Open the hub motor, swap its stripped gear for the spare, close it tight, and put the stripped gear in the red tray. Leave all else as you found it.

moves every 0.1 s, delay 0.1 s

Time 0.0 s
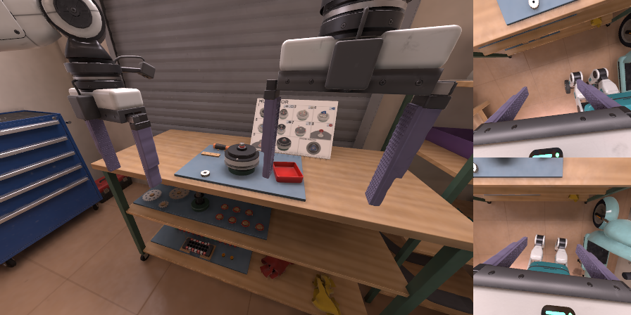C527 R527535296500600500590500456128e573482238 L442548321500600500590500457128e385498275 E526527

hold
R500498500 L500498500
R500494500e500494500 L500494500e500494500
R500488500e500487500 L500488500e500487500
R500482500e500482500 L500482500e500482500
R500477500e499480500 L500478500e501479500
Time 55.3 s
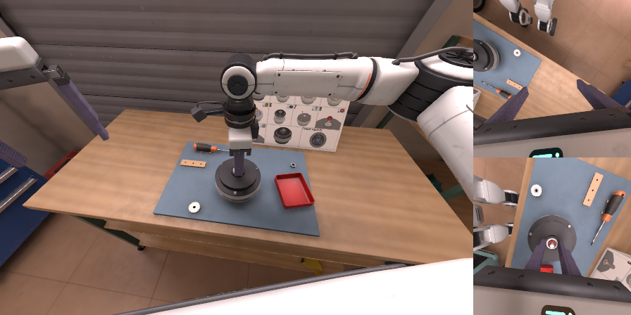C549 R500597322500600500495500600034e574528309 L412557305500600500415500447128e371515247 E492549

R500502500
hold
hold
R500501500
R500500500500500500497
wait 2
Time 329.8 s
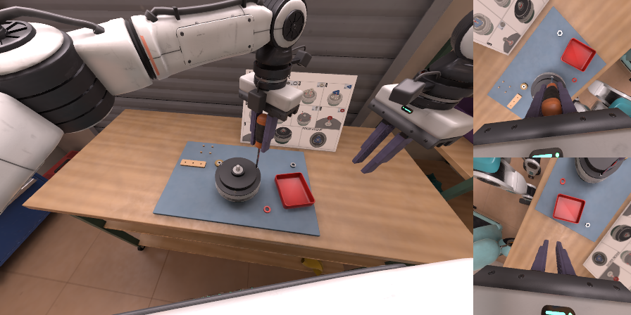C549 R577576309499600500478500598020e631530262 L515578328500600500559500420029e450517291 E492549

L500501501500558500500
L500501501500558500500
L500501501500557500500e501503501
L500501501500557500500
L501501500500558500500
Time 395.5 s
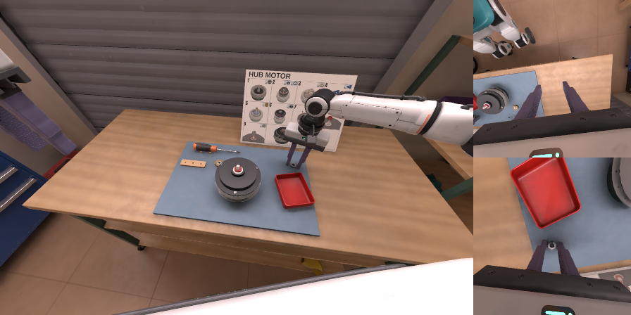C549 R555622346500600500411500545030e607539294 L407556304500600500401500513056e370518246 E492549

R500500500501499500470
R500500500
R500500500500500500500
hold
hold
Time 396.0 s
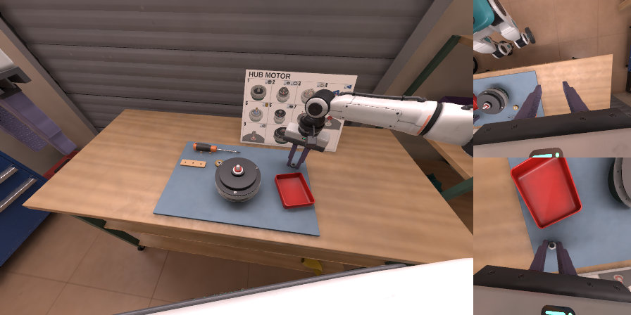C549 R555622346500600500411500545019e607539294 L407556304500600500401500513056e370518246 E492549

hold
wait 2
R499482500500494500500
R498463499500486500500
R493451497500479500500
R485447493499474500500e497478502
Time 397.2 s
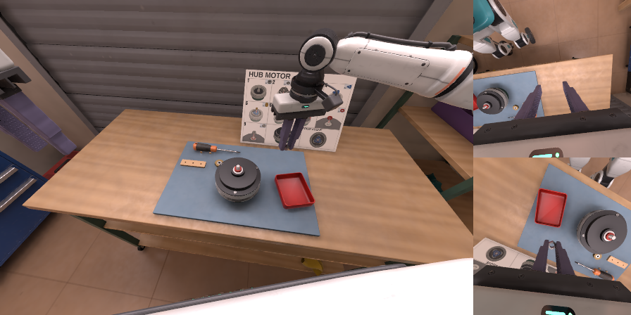C549 R535589337500600501403501478018e601526298 L407556304500600500401500513056e370518246 E492549

R445498477500472501500e464494517
R445502476500472501500
R447503477500473501500
R457506481500478501500
R470508487500484501500
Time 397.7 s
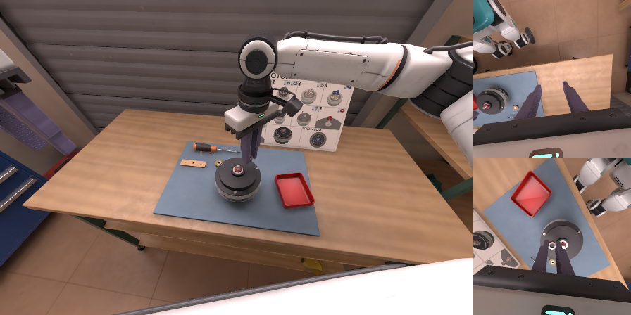C549 R506588324500600500427501431018e581524307 L407556304500600500401500513056e370518246 E492549

R484506493500491501500
hold
hold
hold
hold
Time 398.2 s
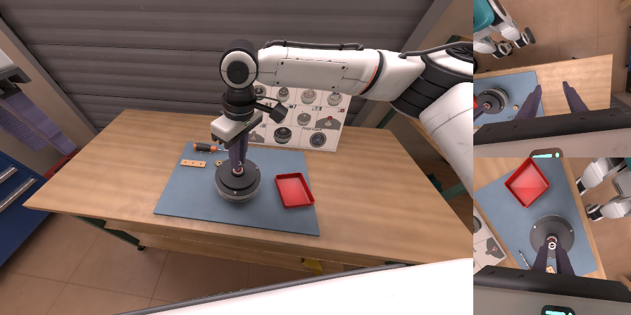C549 R500590322500600500436500424018e574526309 L407556304500600500401500513056e370518246 E492549

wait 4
R500504501
R500508501
R500506500
hold
hold
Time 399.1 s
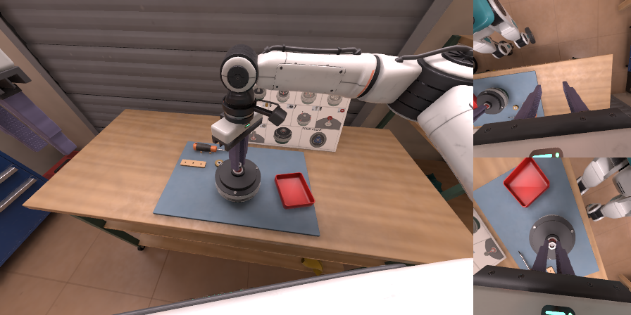C549 R500592322500600500435500424018e574527309 L407556304500600500401500513056e370518246 E492549

R500503500
R500505500
hold
hold
R500501500500524500500e498496500
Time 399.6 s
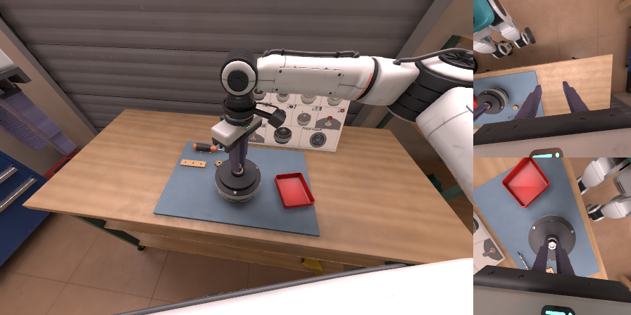C549 R500594322500600500435500424018e574528309 L407556304500600500401500513056e370518246 E492549

R500501500500549500500
R500501500500556500500
R500501500500556500500e498496500
R500501500500557500500
R500501500500557500500e501494499
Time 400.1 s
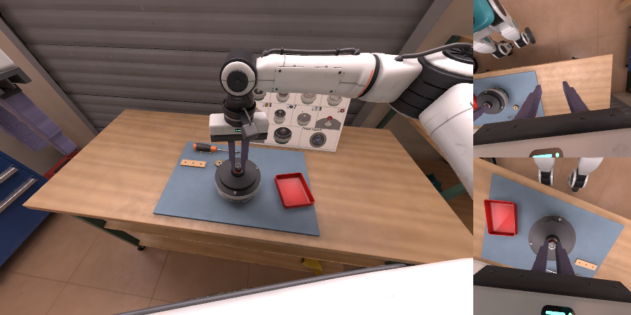C549 R500594322500600500400500504018e574526309 L407556304500600500401500513056e370518246 E492549

R500501500500557500500
R500501500500557500500
R500501500500557500500e499497500
R500501500500556500500
R500501500500556501500e500494499
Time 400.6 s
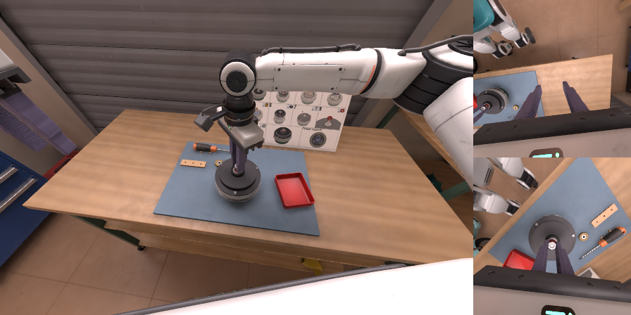C549 R500594322500600500458500591018e574524309 L407556304500600500401500513056e370518246 E492549

R500501500500557501500
R500501500500557500500
R500501500500557500500e501495499
R500501500500557501500
R500501501500557500500
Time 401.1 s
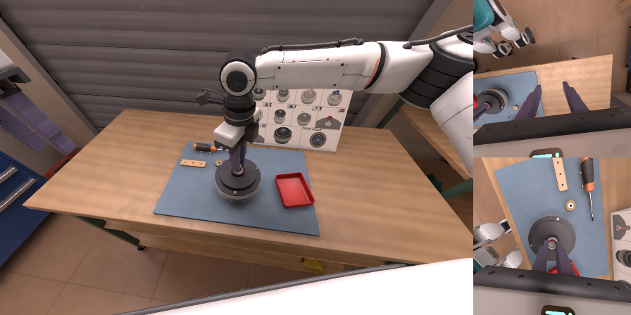C549 R500594322500600500561500579018e574521308 L407556304500600500401500513056e370518246 E492549

R500501501500556500500e499494499
R500501501500556501500
R500501501500557500500
R500501501500557500500e499494499
R500501501500557501500
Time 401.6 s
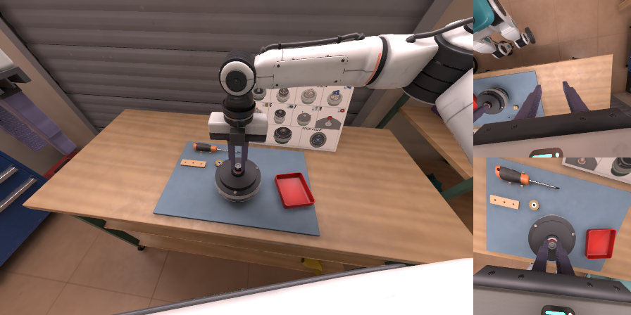C549 R500594322500600500599500483018e573518308 L407556304500600500401500513056e370518246 E492549

R500501501500557500500e499492498
R500501501500557500500
R500501501500553500510
R500500501500532500500
R500500500500511500500
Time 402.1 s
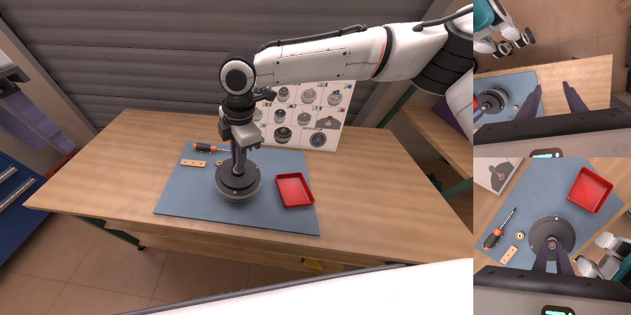C549 R500594322500600500535500406028e572514307 L407556304500600500401500513056e370518246 E492549

R500500500
hold
hold
R500500500500475500500e501500500
R500500500500451500500
R500500500500444500500
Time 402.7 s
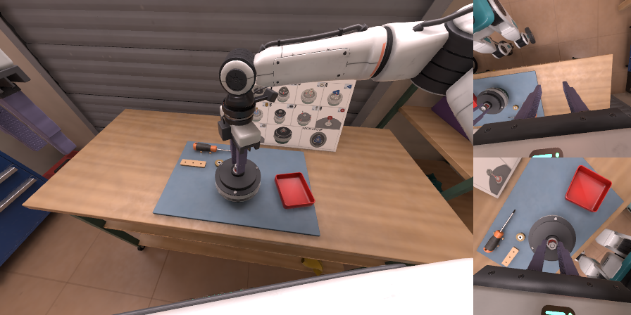C549 R500594322500600500547500412028e572514307 L407556304500600500401500513056e370518246 E492549

R500501500500444500500e503506501
R500501500500443500500
R500500500500443500500
R500500500500443500500e501505501
R500500500500443500500
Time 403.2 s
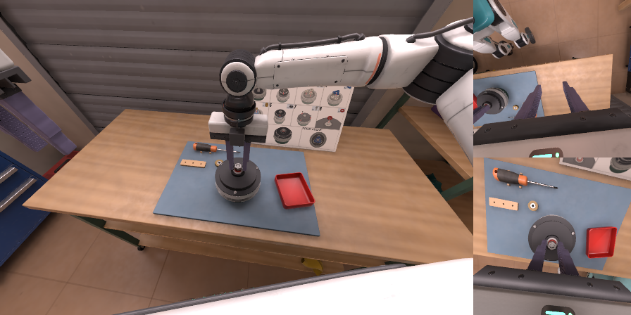C549 R500594322500600500600500501028e573519308 L407556304500600500401500513056e370518246 E492549

R500500500500444500500
R500500500500444500500e500505501
R500500500500443500500
R500500500501443500500
R500500500501444500500e501503500
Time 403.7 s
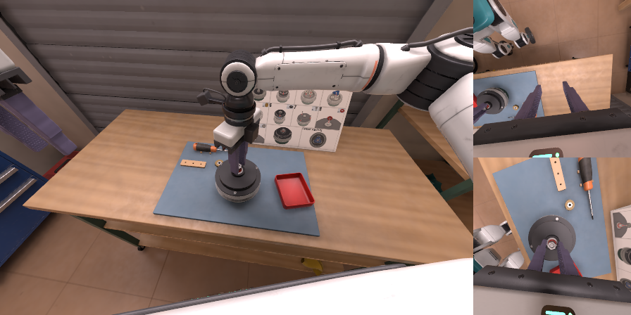C549 R500594322500600500545500589028e574522308 L407557304500600500401500513056e370518246 E492549

R500500500500444500500
R500500500500443500500
R500500500500443500500e499504501
R500500500500443500500
R500500500500443500500e500501500
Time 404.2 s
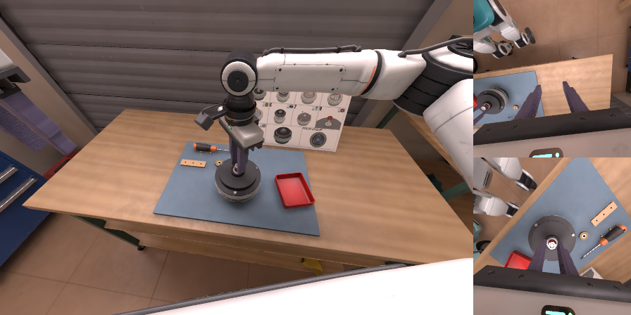C549 R500594322500600500442500581028e574524309 L407556304500600500401500513056e370518246 E492549

R500501500501444500500
R499500500501444500500
R500500500500443500500e501502500
R500500501500443500500
R500499501500443500500
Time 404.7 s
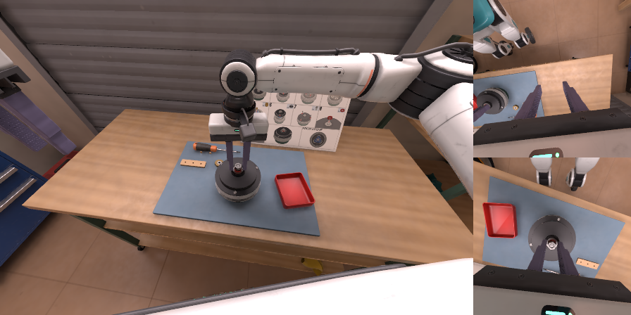C549 R500594322500600500401500486028e574526309 L407556304500600500401500513056e370518246 E492549

R500500500500447500472
R500500500500468500500
R500500500500489500500
hold
hold
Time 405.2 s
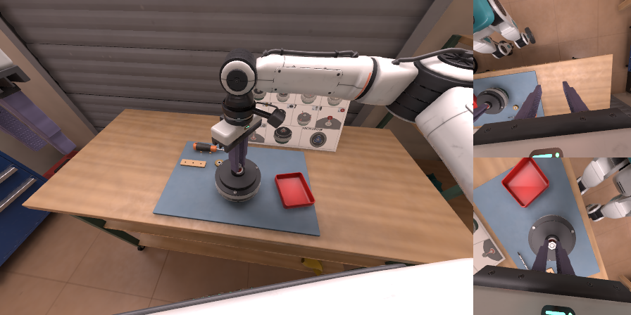C549 R500594322500600500436500423018e574528309 L407556304500600500401500513056e370518246 E492549

hold
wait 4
R501500501500525500500e502494499
R501500501500549500500
R501500501500556500500
R501500501500557500500
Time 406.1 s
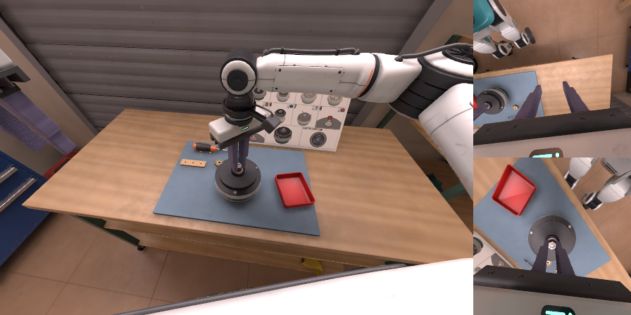C549 R500594322500600500412500452018e574526309 L407556304500600500401500513056e370518246 E492549

R500500501500557500500e498495500
R500500501500557500500
R500500501500557500500
R500500501500557500500e500494499
R500500501500556500500
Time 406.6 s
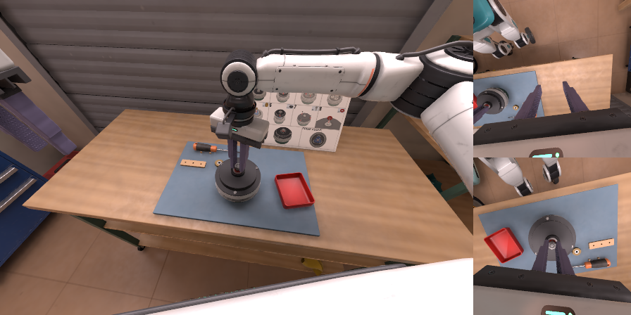C549 R500594322500600500417500556018e574525309 L407556304500600500401500513056e370518246 E492549

R500500501500556500500
R500500501500557500500e498496500
R500500501500557500500
R500500501500557500500e500493499
R500500501500557500500
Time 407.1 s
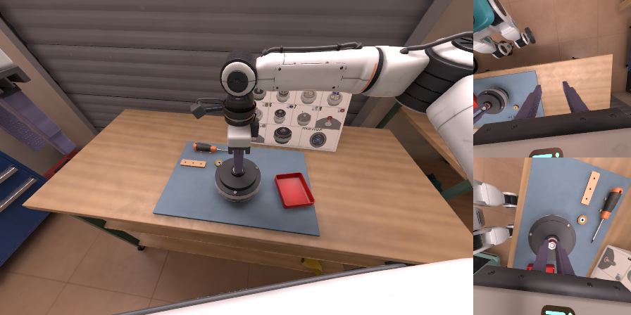C549 R500594322500600500510500599018e574523309 L407556305500600500401500513056e370518246 E492549

R500500501500557500500
R500500501500557500500e499494499
R500500502500557500500
R500500502500557500500
R500500502500557500500e499493499
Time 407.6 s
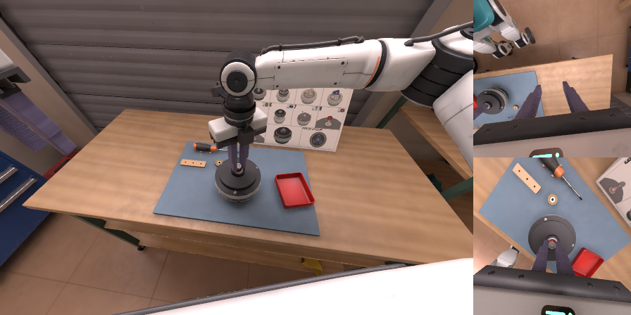C549 R500594322500600500593500537018e573520308 L407556304500600500401500513056e370518246 E492549

R500500502500557500500
R500500502500557500500
R500500502500557500500e499492498
R501500502500557500500
R501500502501553500510
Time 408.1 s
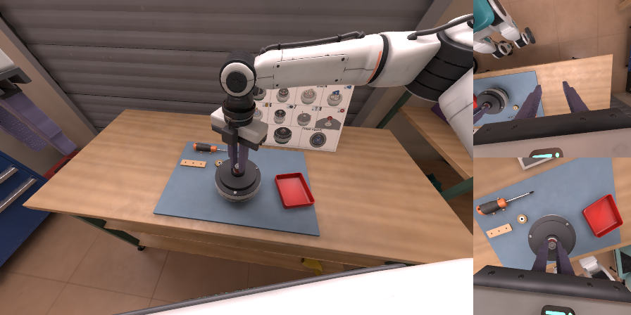C549 R500594322500600500575500434018e573516307 L407556304500600500401500513056e370518246 E492549

R501500501501533500500
R501500501500511500500
hold
hold
R499500500
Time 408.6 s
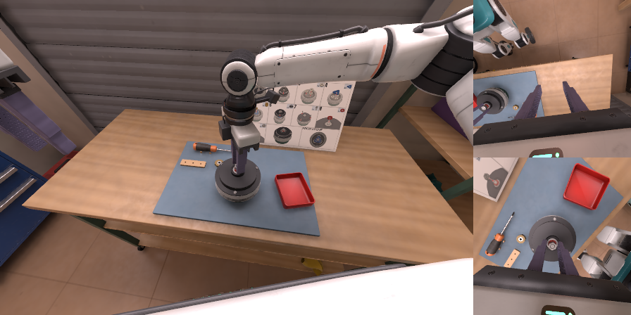C549 R500594322500600500533500406028e573515307 L407556304500600500401500513056e370518246 E492549

hold
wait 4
R500500499
hold
hold
hold
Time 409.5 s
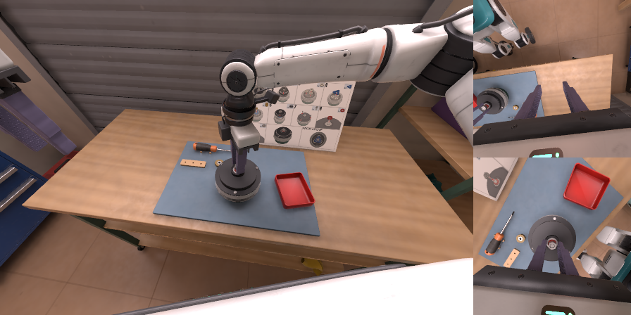C549 R500594322500600500534500406028e573515307 L407556304500600500401500513056e370518246 E492549

R500500500500476500500e500500500
R500500500500452500500
R500500500500444500500
R500500500500443500500e502505501
R500500500500443500500
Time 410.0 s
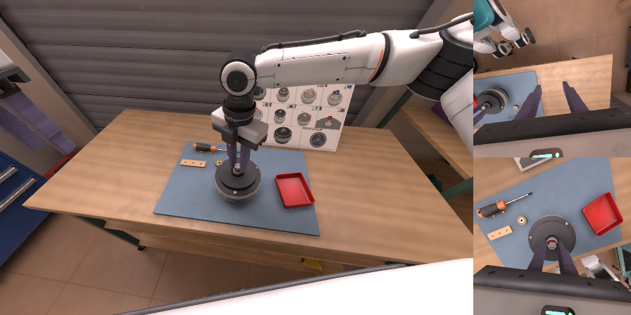C549 R500594322500600500586500449028e573517307 L407556304500600500401500513056e370518246 E492549

R500500500500443500500
R500500500500444500500
R500500500501444500500e500505501
R500500500501443500500
R500500500500443500500e499504501
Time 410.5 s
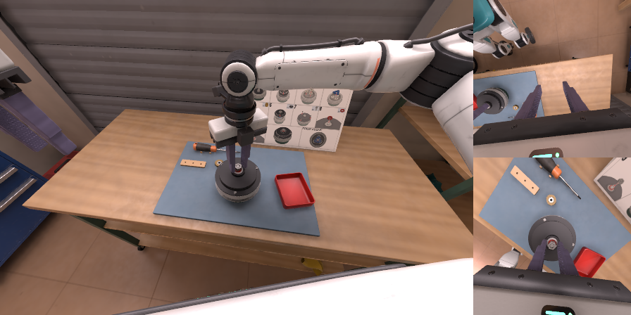C549 R500594322500600500585500553028e574520308 L407556304500600500401500513056e370518246 E492549

R500501500500444499500
R500500500500443500500
R500500500500443500500e501502500
R500500501501444500500
R500500500501443500500
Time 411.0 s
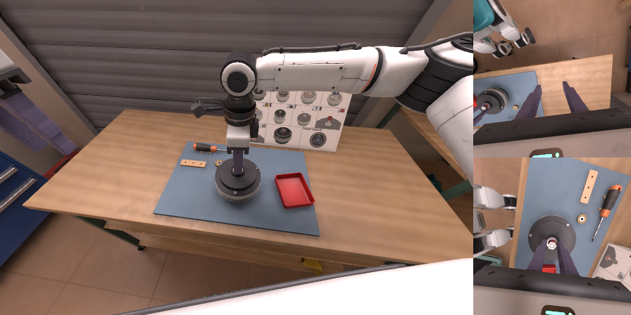C549 R500594322500600500493500600028e574523308 L407556304500600500401500513056e370518246 E492549

R500500500500443500500
R500500500500444500500e500501500
R500500500500444500500
R500500500500443500500
R500500500500443500500
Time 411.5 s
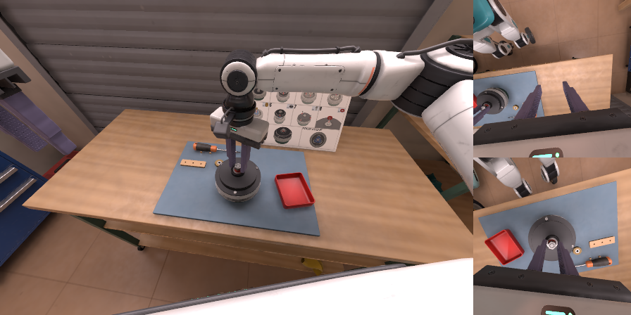C549 R500594322500600500404500529028e574526309 L407556304500600500401500513056e370518246 E492549

R500500500501443500500e500500500
R500500500501443500500
R500500500500444500500
R500500500500448500472
R500500500500467500500
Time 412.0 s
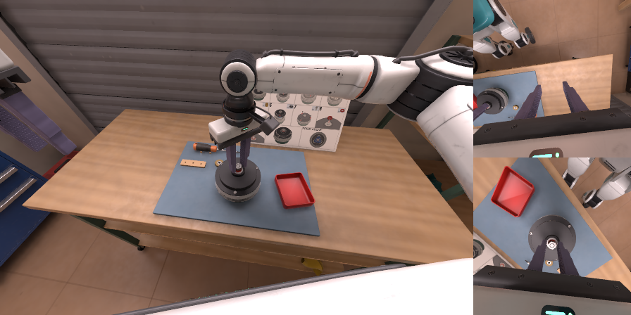C549 R500594322500600500422500438028e574527309 L407556304500600500401500513056e370518246 E492549

R500500500
hold
R500500500500500500500
hold
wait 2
R500500500500524500500e499496500
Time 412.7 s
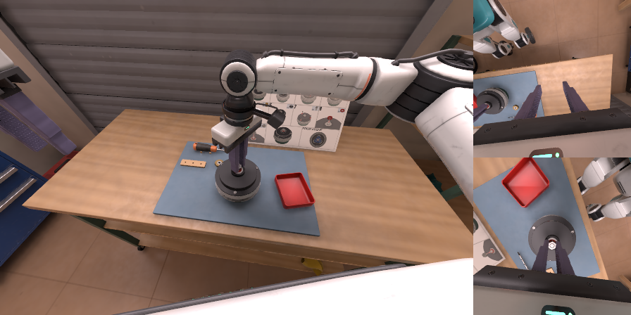C549 R500594322500600500435500424018e574528309 L407556304500600500401500513056e370518246 E492549

R500500500500549500500
R500500500500556500500e501495499
R500500500500556500500
R500500500500557500500
R500500500500557500500e499496500
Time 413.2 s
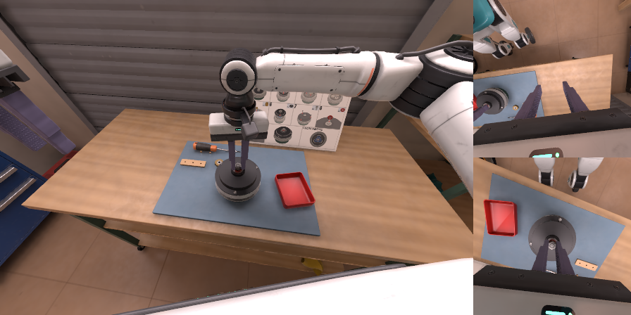C549 R500594322500600500400500504018e574525309 L407556304500600500401500513056e370517246 E492549

R500500500500557500500
R500500500500557500500
R500500500500557500500e501494499
R500500500500556500500
R500500500500556500500
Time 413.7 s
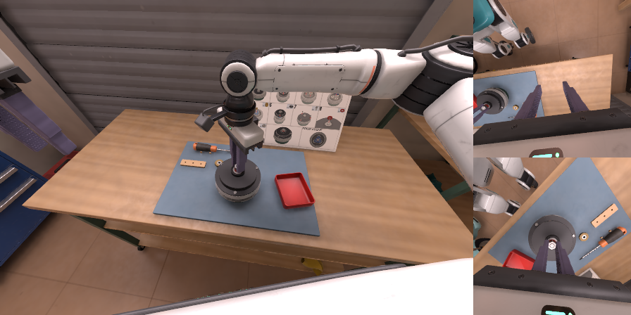C549 R500594322500600500458500591018e574524309 L407556304500600500401500513056e370518246 E492549

R500500500500557500500e501495499
R500500500500557500500
R500500500500557500500
R500500500500557500500e500494499
R500500501500557500500
